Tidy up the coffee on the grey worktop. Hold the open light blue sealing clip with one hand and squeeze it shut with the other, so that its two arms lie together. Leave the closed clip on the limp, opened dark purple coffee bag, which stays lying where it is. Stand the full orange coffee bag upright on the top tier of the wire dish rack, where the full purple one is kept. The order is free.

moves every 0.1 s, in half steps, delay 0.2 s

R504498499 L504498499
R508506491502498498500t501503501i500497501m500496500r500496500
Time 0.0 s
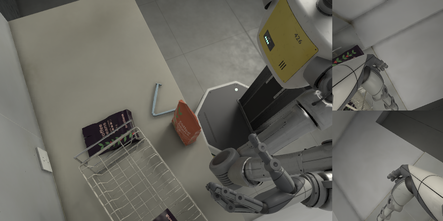C570 R485638415491483402407466515104t509490633i525612635m507613635r489613631e560703515 L545618269426483565567492574104t509510633i525388635m507387635r489387631e567704279

R515520478508496500500t501505501i500495501m500495500r500495500
R522536462513492498500i500496500
R529550447517490495500t500501500i500501500m500499500 L502500498
R535560440522488494500t500505500i500500501m500498500
R537564438524486495500t500500499i500499500m500499500
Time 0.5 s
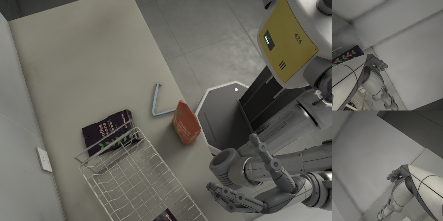C570 R489647408496492400406467507097t509495634i525608636m506608635r489608631e560703515 L545618269426483565566492574104t509510633i525388635m507387635r489387631e567704279

R538564434526486495500t500503500i500497500m500499500
R538564434525486497500t500497500i500500499
R538566434523486497500
R538566434524486495500
R538564434526486495500
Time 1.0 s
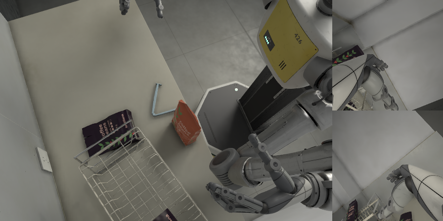C570 R499666390508513401405472488096t510495634i525607635m506607635r489608631e555700514 L545618269426483565566492574104t509510633i525388635m507387635r489387631e567704279

R538564434526486495500
R538566434526486495500
R538566434526486495500
R536566434524488495500
R536566434524488495500
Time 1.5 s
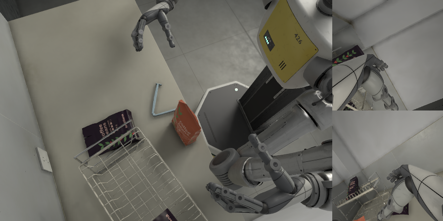C570 R509685373522534409406481470096t509495634i525607635m506607635r489608631e545703504 L545618269426483565566492574104t509510633i525388635m507387635r489387631e567704279

R535566436526486495500
R535566436525486497500
R535562438523486497500
R532556443521488496500
R526546454517492497500
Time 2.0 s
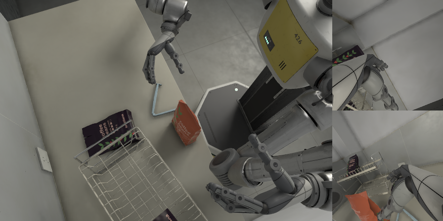C570 R519705355535551421410494456096t509495634i525607635m506607635r489608631e534709488 L545618269426483565566492574104t509510633i525388635m507387635r489387631e567704279

R519530469513494498500
R511516484
hold
R504498501
hold
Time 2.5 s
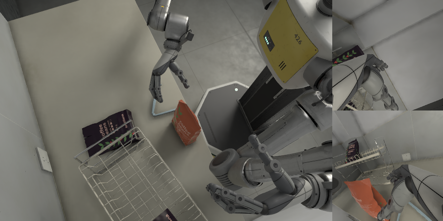C570 R523713348540557428413500451096t509495634i525607635m506607635r489608631e530711480 L545618269426483565566492574104t509510633i525388635m507387635r489387631e567704279

R502498500
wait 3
R504496501
hold
hold
R502500498
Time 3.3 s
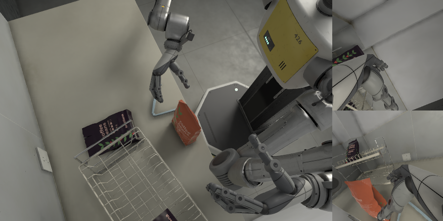C570 R523713348540557428413500451096t509495634i525607635m506607635r489608631e530711479 L545618269426483565567492574104t509510633i525388635m507387635r489387631e567704279

R511510484
R521522467500502500500
R528530455
R531534447502504500500
R532536443
R533536446500504500500i500498500m500498500r500498500
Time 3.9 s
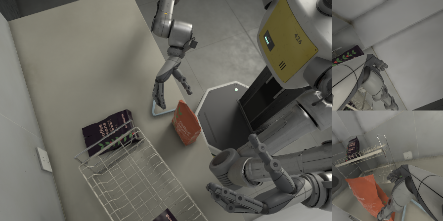C570 R528718340539557428412500452096t509495634i525607635m506607635r489608631e530718470 L545618269426483565566492574104t509510633i525388635m507387635r489387631e567704279

R527528458500504500500t501504500i500494500m500495500r500495500
R520518471t501507500i500491500m500492500r500492500
R511508486500502502500t502510500i500490500m500490500r500490500e510518480
Rt502510500i500490500m500489500r500489500
Rt502510500i500490500m500489500r500489500
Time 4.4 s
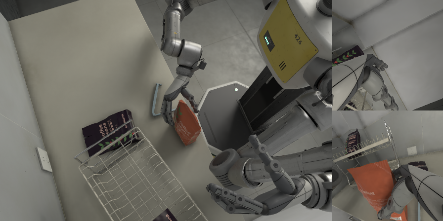C570 R534726328537557427411500455084t510500634i525600635m506601635r489602631e534727459 L545618269426483565566492574104t509510633i525388635m507387635r489387631e567704279

Rt502510500i500489500m500489500r500489500
Rt502509500i500489500m500489500r500489500
Rt502509500i500489500m500489500r500489500
Rt500499500i500488500m500487500r500489500
Ri500488500m500487500r500489500
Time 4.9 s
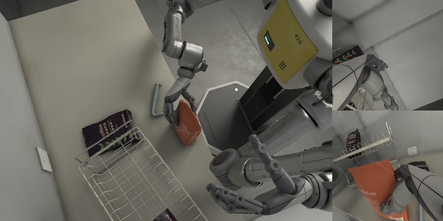C570 R534726328536558427411500455058t512511634i525585636m507586636r489584631e534727459 L545618269426483565567492574104t509510633i525388635m507387635r489387631e567704279

Rt500505500i500498500m500499499r500496500
Rt501515500i499498499m500500499r500498500
Rt502522499i499496498m500499498
Rt502519498i499493498r500496499
Rt501517498m500495498
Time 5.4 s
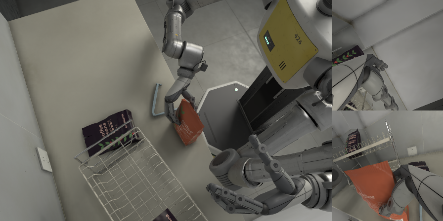C570 R534726328536558427411499455057t511507634i525580636m507580636r489578632e534727459 L545618269426483565567492574104t509510633i525388635m507387635r489387631e567704279

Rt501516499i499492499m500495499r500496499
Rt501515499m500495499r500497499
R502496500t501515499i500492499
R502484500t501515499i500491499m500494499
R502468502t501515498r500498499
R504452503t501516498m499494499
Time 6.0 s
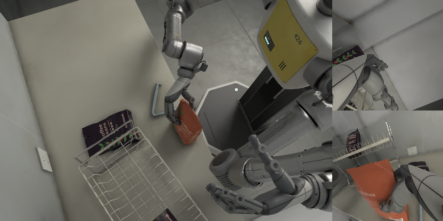C570 R534726328536558427411499455047t513515634i525578635m507579635r489578631e533727458 L545618269426483565567492574104t509510633i525388635m507387635r489387631e567704279

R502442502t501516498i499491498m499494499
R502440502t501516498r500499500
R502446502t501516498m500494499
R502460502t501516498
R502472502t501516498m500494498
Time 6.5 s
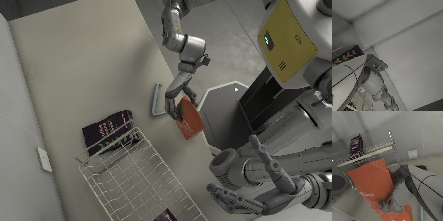C570 R534714328536558427411500455045t513515634i525576636m506577636r489578631e529722455 L545618269426483565567492574104t509510633i525388635m507387635r489387631e567704279

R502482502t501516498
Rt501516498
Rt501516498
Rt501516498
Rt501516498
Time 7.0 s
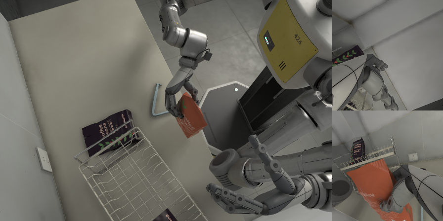C570 R534708328536558427411500455044t513516634i525576636m506576636r489578631e526718454 L545618269426483565567492574104t509510633i525388635m507387635r489387631e567704279

Rt501516498
R502486502t501516498
R502466502t501516498
R504440503t501516498e477472481
R504416501500498500500t501516498e467456473
R502402500t501516498e461444470
R502396502498498500500t501516498
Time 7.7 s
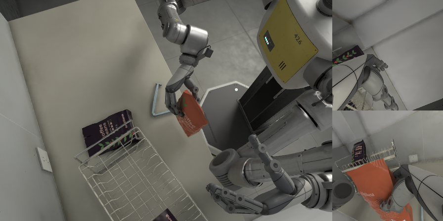C570 R534700328536558427411500455044t513516634i525576636m506576635r489578631e521712450 L545618269426483565567492574104t509510633i525388635m507387635r489387631e567704279

R502394502498496498500t501516498
R500392500t501516498i500491498
R497392495500498500500t501516498
R492396490500498500500t501516498e475430460
R482402478500496500500t501516498m500494499
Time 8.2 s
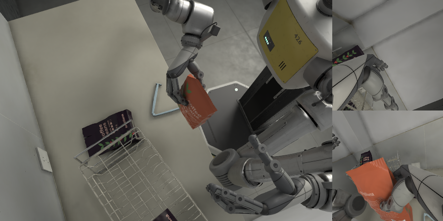C570 R534672328539557428412500453044t513516634i525576636m506576635r489578631e511692441 L545618269426483565566492574104t509510633i525388635m507387635r489387631e567704279

R473410464498496500500t501516498
R461422451498496500500t501516498
R451436439498496502500t501516498
R442454431498496502500t501516498i499491498e502472441
R439472427498496500500t501516498m500494498e506484438
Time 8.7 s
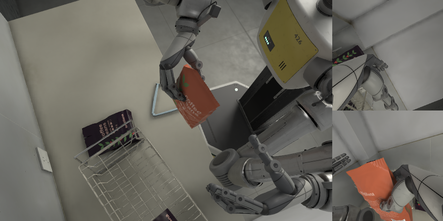C570 R526649318542558430414501449043t513516634i525575636m506576636r489578631e507675428 L545618269426483565566492574104t509510633i525388635m507387635r489387631e567704279

R438486424498496500500t501516498e508486440
R436494424498496502500t501516498e512490439
R436496424498496502500t501516497
R438496422498498500500t501516497
R438500422498498500500t501516498
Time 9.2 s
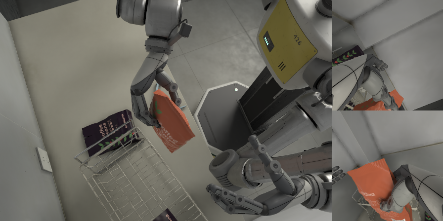C570 R509644296546558432417501444043t513516634i525575635m506576636r489578631e510669410 L545618268426483565566492574104t509510633i525388635m507387635r489387631e567704279

R436498424498498502500t501516498
R439512428498498502500t501516498
R448536436498498502500t501516498
R462560454t501516498
R480580480t501516498
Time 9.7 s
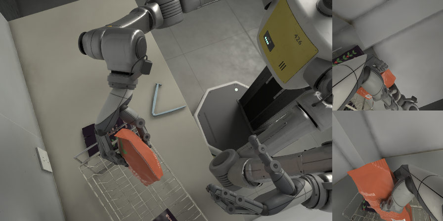C570 R492646275549558435420501440042t513517634i525575635m506576636r489578631e517661391 L545619268426483565566492574104t509510633i525388635m507387635r489387631e567704279

R492582498t501516498
R499566504t501516498e506554499
R503544505t501516498
R505526503t501516498
R503516505t501516498
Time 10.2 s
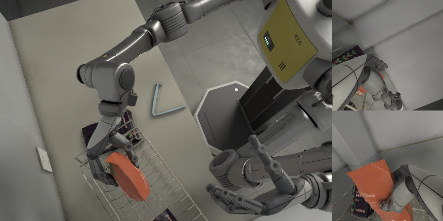C570 R488665270549557434419500441042t513517634i525575635m506576636r489578631e519673390 L545619269426483565567492574104t509510633i525388635m507387635r489387631e567704279

R503514507t501516498
R503510507t501516498
Rt501516498
Rt501516498
Rt501516498
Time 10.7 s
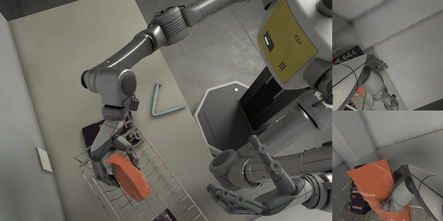C570 R488670270548557434419500441042t513517634i525575635m506576635r489578631e519676391 L545618269426483565567492574104t509510633i525388635m507387635r489387631e567704279

Rt501515498
Rt501515498
Rt501515498
Rt501515498m500494499
Rt501515498
Rt501515498
Rt501516498i499491498
Rt501516498
Rt501516498
Rt501516498m500494498
Rt501515498
Rt501515498
R502500502t501515498
Rt500505501i500502502m500504501r500507502
R504498503t497487502i500520503m500522502r500522502
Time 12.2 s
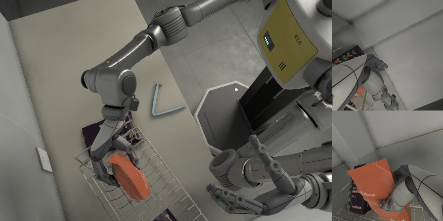C570 R488670270548557434419500441041t513518634i525575635m507575636r489578631e519676391 L545618269426483565567492574104t509510633i525388635m507387635r489387631e567704279

Rt496478500i500534499m500533500r500530500
Rt496475497i500530497r500525498
Rt498484497m500517498
Rr500505499
hold
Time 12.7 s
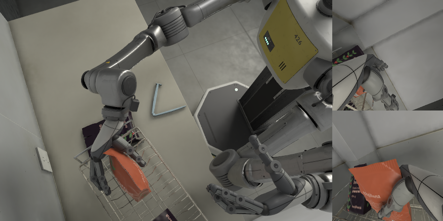C570 R488670269548557434419500441101t509493634i525610635m507609636r489611631e519676390 L545619268426483565567492574104t509510633i525388635m507387635r489387631e567704279

R501494506
R494484517500502500500
R486474530500504500500
R475462542500506500500
R472452549500508500500
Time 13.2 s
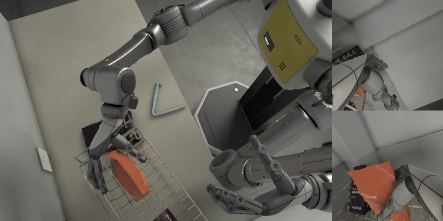C570 R486668272547558433418500442104t509490633i525611635m507612636r489612631e518675393 L545619268426483565567492574104t509510633i525388635m507387635r489387631e567704279

R478448557500510500500
R491452564500510500500
R514458570500512500500
R538464575500512500500e479512563
R556472575500512500500e483518562
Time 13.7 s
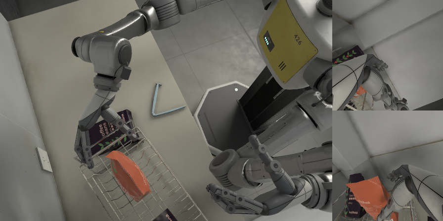C570 R482656287540558429413500451104t509490633i525611635m507612636r489612631e512671406 L545619268426483565567492574104t509510633i525388635m507387635r489387631e567704278

R567480571500512500500
R565484562500510500500
R557486552500506498500
R543490539500504498500
R529494526
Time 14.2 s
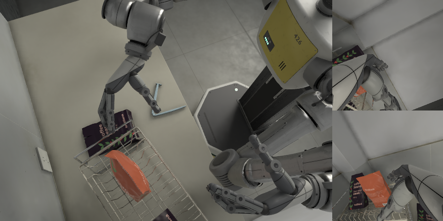C570 R496651303532557424408499460104t509490633i525611635m507612636r489612631e508674420 L545618269426483565567492574104t509510633i525388635m507387635r489387631e567704278

R518496514502500500500
hold
hold
hold
hold
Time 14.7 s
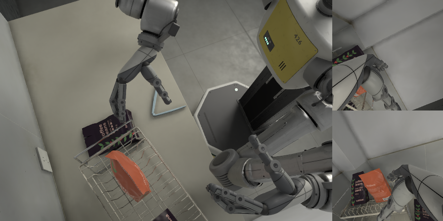C570 R501650308531558424407500462104t509490633i525611635m507612636r489612631e507674425 L545618269426483565567492574104t509510633i525388635m507387635r489387631e567704278

hold
R503496505
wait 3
Ri499500500m499498500
Ri497500500m499481498r500491501
Ri494501500m498453484r499461495
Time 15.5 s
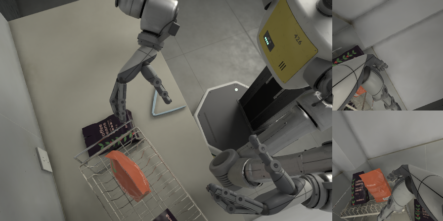C570 R501649308531558424408500462104t509490633i525611635m507612636r489612631e507674425 L545618269426483565567492574104t509510633i525388635m507387635r489387631e567704278

Ri493501499m500442458r499439471
Rm501459451r500445446
Rm502483464r500472452
Ri499503499
Rm500499495r502498491
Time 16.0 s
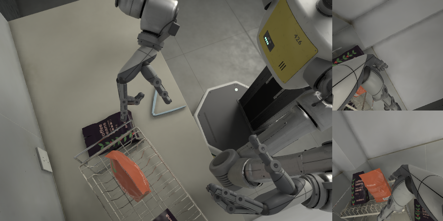C570 R501650308531558424408500462072t509490633i517609635m506548586r488543583e507674425 L545618269426483565567492574104t509510633i525388635m507387635r489387631e567704278

Rr501500494
Lm500501500
Rm500500499 Li497500500m499516499r500509501
Li494500500m498543486r499540495
Li493500500m500558461r500566467
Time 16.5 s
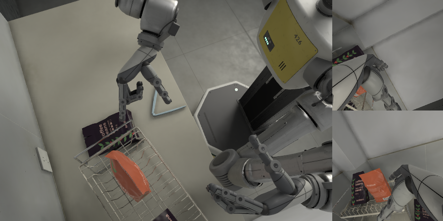C570 R501650308531558424408500462073t509490633i517612634m506547581r490543572e507674425 L545618269426483565567492574104t509510633i525388635m506388635r489387631e567704278

Li494500500m501545450r500556446
Lm502521462r502527452
Li499500500r501505475
Lm500501494r501500490
Lr500499495
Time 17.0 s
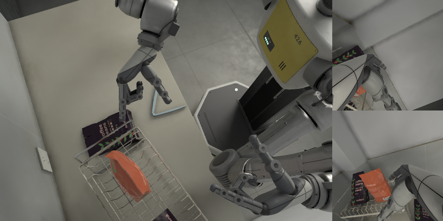C570 R501650308531558424408500462073t509490633i517612634m506547580r490543571e507674425 L545618269426483565567492574074t509510633i516388634m506452584r489457579e567704278

hold
R504506513502500500500t501505501i500497501 L498504508496502499500e510516500
R504518529504502501500t501508500i499493501e500516520 L491514516490506500500r500500499e526534493
R506534550508504502500t502511500i500490501e500522539 L478524526482510498500e544550486
R510550569513506505500t502510500i500490500e501524557 L469536534476516497500e557558479
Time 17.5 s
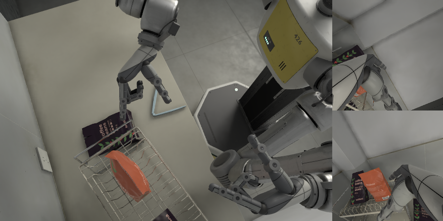C570 R501651309531558425407500462070t509493634i517611635m506547580r490543571e507674426 L545619269426484566567493574074t509510633i516388634m506453580r489456572e568705278

R512558582515506505500t502510499i500490500e503524568 L463542541472518496500e566558475
R511564586518506504500t502510495i500490497e506526573 L462546545470518496500e571550472
R510568584518506504500t503511492i500490494 L460548545468520496500e557538479
R510574580517504506500t503510490i500490491 L460550545468520496500e531526496
R509580575517504506500t502510493i500491491 L458550547468520496500
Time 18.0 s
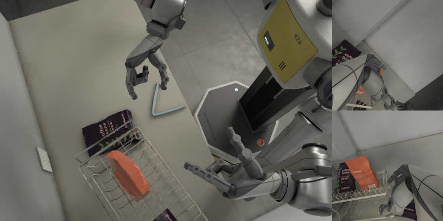C570 R503668331523569432405501469040t513513629i516591633m506547580r490543571e508682446 L534633281439507579579509561074t509510633i516388634m506453580r489456571e586720271

R508582571516504503500t502509496i501490494 L458548549468520496500
R507586565514504503500t501507499i501490498 L460550547468520496500
R509592557512504502500i501494500 L464552548468520496500
R508594553512504502500i500495500e532544555 L468554547468518496500
R506594550512504502500t500503500e534546552 L470558549468518496500
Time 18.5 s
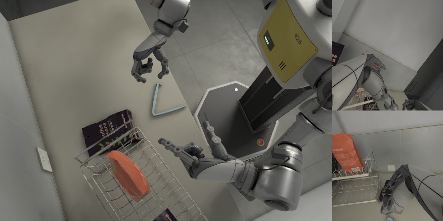C570 R505692349517578440404501473020t515525622i517575624m506547580r490543571e515691465 L523648293455534583589521540074t509510633i516388634m506453580r489456571e588723272

R509596549512504502500t499497500 L471562551469518494500
R509596549510504502500t500500499i501495498m500500499r500501499 L475564552469518494500e498510512
R509594549509504504500t500502500i500499500m500500501r500501500 L479568553468520496500e499512514
R508594551511504504500t500503499i500498499m500500501 L483572556468520496500e502512513
R507592546510502502500t500506499i500496499m500500498r500500498 L487576556468518496500
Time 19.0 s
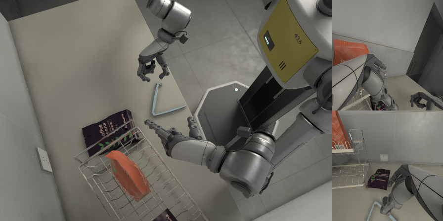C570 R506716362514583447403501476018t515525622i518571623m507547579r490544571e523700477 L517665305470557576595524519074t509510633i516388634m506453580r489456571e589725274

R506586542510502502500t500502500i500501500m500501500r500499500 L492580558468518496500
R505570536508504502500m500500501 L496584558470520496500
R505550526506504501500 L499584557470518496500
R505528515 L501586557470518496500e509520518
R503510507 L503588558472518496500e506520522
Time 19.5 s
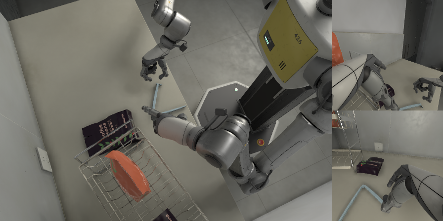C570 R507740374510588453402500479014t516529622i518572623m507547580r490543571e534707489 L514691322487580558597522492074t509510633i516388634m506453580r489456571e592730277

L503586558473518494500e504516519
L503586558471518494500
R502498498 L503588558470518496500
L504588560472518496500
L505584558472516496500
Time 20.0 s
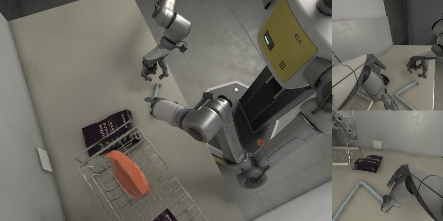C570 R507741374510588454402500480015t516529622i518573623m507547581r490543571e535708490 L514716337500594535595512470074t509510633i516388634m506453580r489456571e593734282

L504578552474516497500
L502564541480512498500
L502544529486508499500
L503524517492506500500
L503508507
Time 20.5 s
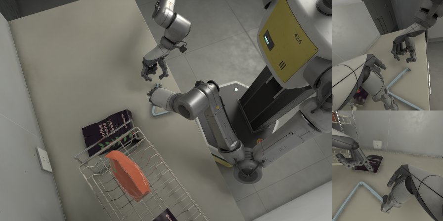C570 R507741375510588454402500480015t516529622i518573623m507547581r490543571e535708490 L515735349506599514590501457074t509510633i516388634m506453580r489456571e592736287

L504500501500500500500
hold
L502498498500500500500
hold
R502498498
R503498496
L504496499
hold
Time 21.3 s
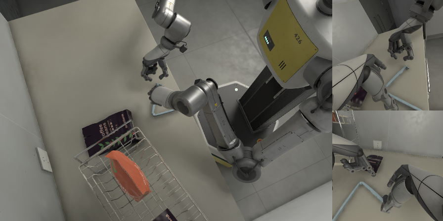C570 R507741374510588454402500480015t516529622i518573623m507547581r490543571e535708490 L515737350506599513590500456074t509510633i516388634m506453580r489456571e591736287

R502498498 L502498498
hold
R503502496 L502502498
R502514490 L502516498
R503528484 L500534498
R504536480500498502500 L498544500500498500500
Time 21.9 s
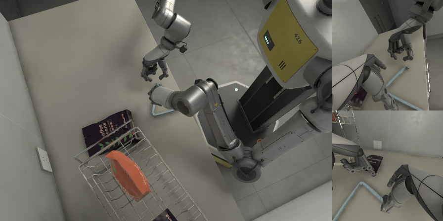C570 R507742374510588454402500480015t516529622i518573623m507547581r490543571e535709489 L515737350506599513590500456074t509510633i516388634m506453580r489456571e592737287

R504540480 L498544500
R503538486 L502540500
R504530493e510522490 L502532498
R503524496e509518494 L502526498
R502520498e507512495 L502522498
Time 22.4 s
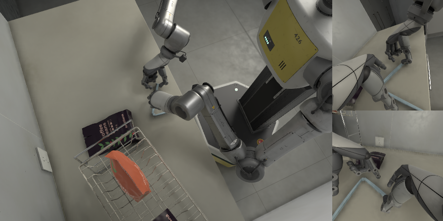C570 R507752369510588454402500479015t516529622i518573623m507547581r490543571e537715485 L514749350506599513590500457074t509510633i516388634m506453580r489456571e598741288

R502512500e505506497 L502514500
Re500502498
hold
R502498498
hold
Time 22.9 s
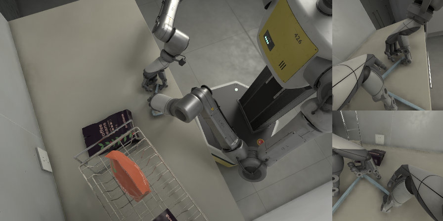C570 R507756369510588454402500479015t516529622i518573623m507547581r490543571e538717485 L514753350506599513590500457074t509510633i516388634m506453580r489456571e599742289

hold
hold
hold
L502498498
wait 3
R504500501t500503500i500497500 L502500500
R506502499t501505500i501496500 L502502500t501496501i500502501
R504502499i501495500 L502502500500498500500t501493501i500505501
R502502498t501505500i501495500 L500500502t502490501i500508501
Rt501505500i500496500 L499500504500496500500t502490500i500509500
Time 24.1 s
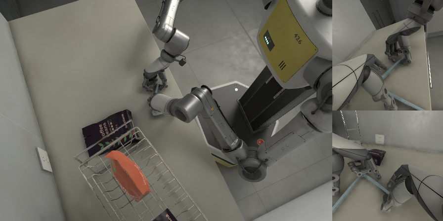C570 R508757369510588454402500479011t517531622i518571623m507547581r490543571e538717485 L514753350506599513590500457073t509509633i516388634m506453580r489456571e599742289

Ri500495500 L499498506500494500500t502491500i500510500
Rt501504500i500495500 L499498506500492500500t502491497i500510498
Rt501504500i500495500 L497498505500492500500t502490494i500510495
Rt500500501i499500500 L496498507500494500500t503490491i500510492
Rt500502499i500497498m500500499 L497498505500494502500t503490490i500510490
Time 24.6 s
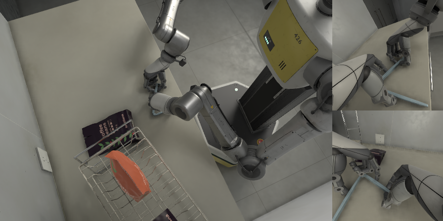C570 R508757369510588454402500479001t518538622i519564624m507547580r490543571e538717485 L514753351506599513592500461050t511494634i517404635m506453580r489456571e599743291

Rt500505498i501495497m500500497r500501497 L499500506500494502500t501494495i500510493
Rt500507497i501492496m500500496r500500497 L499500506500492500500t501498497i500504496
Rt500504499i501496499r500500497 L497500505500492500500t500500499i500503499
Rt500502500i500498500m500500497r500500497 L497502505500494500500t500500499
Rm500500497r500500497 L499504506500494500500t500498500
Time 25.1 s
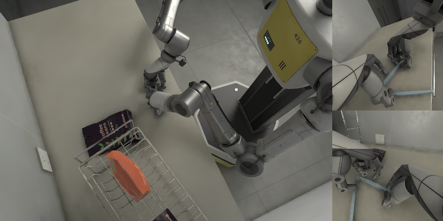C570 R508757369510588454402500479000t518540622i519562623m507547578r490544569e538718485 L512754353505599513594500467029t514481623i517420623m506453580r489456571e598744294

Rt500503499m500500497r500501497 L499504506500494500500t501496500
Rt500503499i500497499m500501497 L499504506500494500500t500498501i500503500
L497504505500492500500t500501500i500500501
L497502505500492502500t500500499i500501500
L498502508500494502500t500499500i500499500
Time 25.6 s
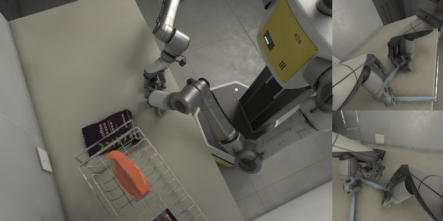C570 R508757369510588454402500479000t518540622i519562623m507547573r490544564e538718485 L511755355504599514596500474025t515479622i517422623m506453580r489456571e598745297

L499502506500494500500i500499500
Rt500502499i500498499 L497502505500494500500
R502496500t500501500i500499500
R502492500t500499500i500501500
R502484498
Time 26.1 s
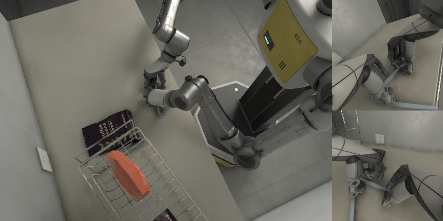C570 R508757369510588454402500479000t518540622i519561623m507548572r490544564e538717485 L509756357503599514598500479025t515478622i517421624m506453580r489456571e598746300

R504480499t500499500i500501500 Lt500498500i500502500
R504482499t500499500i500501500 L500500500t501495500i501505500
R506486499t499497500i499503500 L498500500
R509490498t499494500i499507500m500500502r500500502 L494500501t501495500i501505500
R511496498t499490500i499510500m500498504r500499504 L494500501t500497499i500503499e491492494
